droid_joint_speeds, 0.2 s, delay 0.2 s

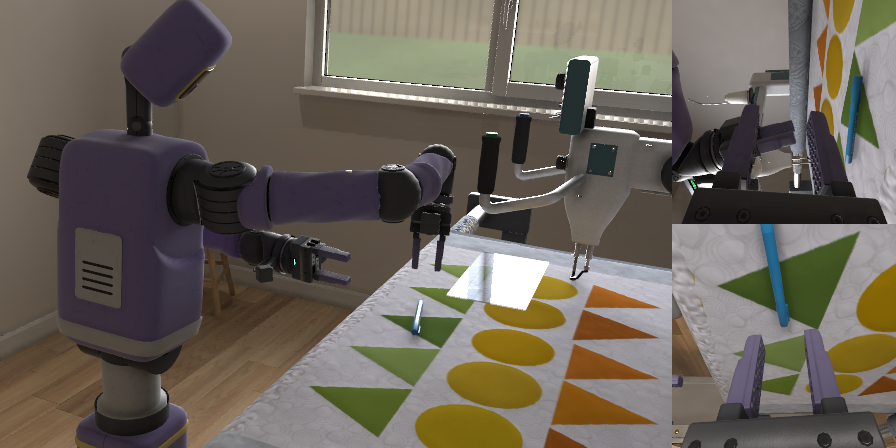R joints 108 71 -102 78 92 -106 -8, 321 -396 1019, -24 -6 -97, 24 -97 0, 28. L joints 63 -4 -96 95 -33 -6 -8, 215 -281 1021, -7 -100 -1, 16 0 -99, 34. Torso joints 384. Camera -827 -713 1437, 88 38 -29, 41 -91 5

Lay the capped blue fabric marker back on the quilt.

done
